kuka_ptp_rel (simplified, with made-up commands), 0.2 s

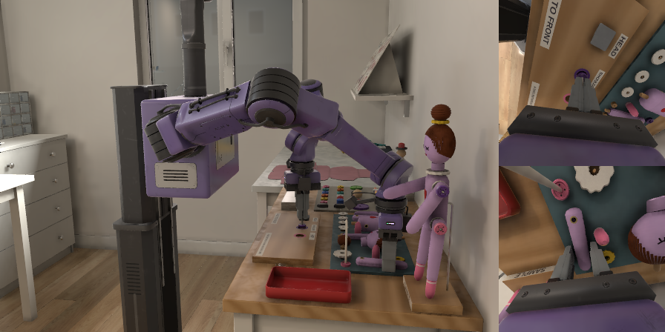R joints 114 28 41 88 -45 -67 64, 552 -192 20, 0 0 -100, 7 100 0, 32. L joints 106 28 68 126 -63 -83 44, 337 41 57, 1 0 -100, 96 26 1, 4. Torso joints 678. Base. Camera 451 -1228 438, -20 96 -19, 98 20 -2

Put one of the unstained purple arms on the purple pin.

R: PTP_REL {A1 -0.05, A2 -0.01, A3 -0.01, A4 -0.01, A5 -0.04, A6 0.05, A7 0.00}
L: PTP_REL {A1 -0.69, A2 -0.02, A3 -0.14, A4 -0.06, A5 -0.81, A6 0.07, A7 0.17}
L: GRIP(0.3)
